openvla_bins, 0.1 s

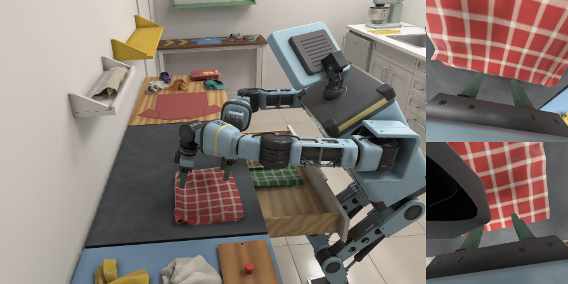R 44 117 1343, -13 87 48, -16 -49 86, 61. L -117 144 1309, -20 87 44, 7 46 -88, 59. Base. Camera 1600, -4 -88 -46

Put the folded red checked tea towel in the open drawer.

129 133 125 127 133 131 142 128 131 128 128 128 128 143 128 128 128
